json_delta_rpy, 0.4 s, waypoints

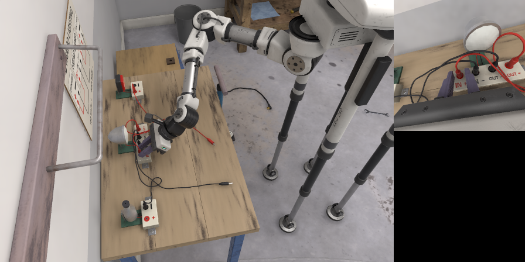R 815 79 48, 76 0 -65, 0 -100 0, 26. Camera 717 757 992, -9 -61 -79, -98 18 -2

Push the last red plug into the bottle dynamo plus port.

{"arm": {"position": {"x": -69.1, "y": -8.9, "z": 34.8}, "rotation": {"roll": 8.4, "pitch": 17.7, "yaw": -8.6}}}
